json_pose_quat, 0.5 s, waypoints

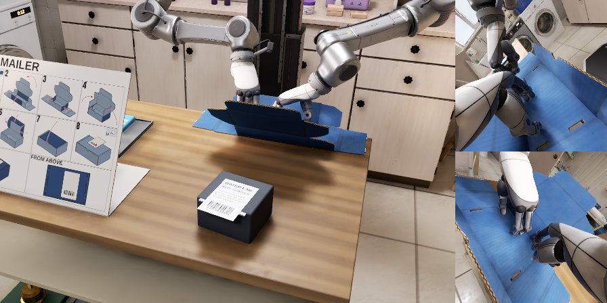R 510 64 834, -5 -3 -100, 92 40 -6, 0, tips 28 88 97, 25 120 132, 5 44 69, -10 43 72. L 538 185 819, 13 -2 -99, 4 100 -2, 56, tips 13 -15 134, 26 -87 135, 7 -87 135, -11 -43 71. Base. Camera 1655 338 1410, -82 -24 -51, -29 96 1
{"right": {"position": [0.510, 0.064, 0.834], "rotation": [0.013, -0.548, -0.836, 0.024], "gripper": 0.000, "thumb": [0.028, 0.088, 0.097], "index": [0.025, 0.120, 0.132], "middle": [0.005, 0.044, 0.069], "ring": [-0.010, 0.043, 0.072]}, "left": {"position": [0.538, 0.185, 0.819], "rotation": [0.065, 0.017, 0.998, -0.011], "gripper": 0.056, "thumb": [0.013, -0.015, 0.134], "index": [0.026, -0.087, 0.135], "middle": [0.007, -0.087, 0.135], "ring": [-0.011, -0.043, 0.071]}, "base": [0.000, 0.000, 0.000]}

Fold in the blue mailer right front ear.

{"right": {"position": [0.435, 0.049, 0.880], "rotation": [-0.024, -0.532, -0.846, -0.045], "thumb": [0.028, 0.091, 0.094], "index": [0.025, 0.115, 0.134], "middle": [0.006, 0.043, 0.070], "ring": [-0.011, 0.043, 0.072]}, "left": {"position": [0.537, 0.185, 0.811], "rotation": [0.066, 0.017, 0.998, -0.001], "gripper": 0.061, "index": [0.026, -0.098, 0.136]}}
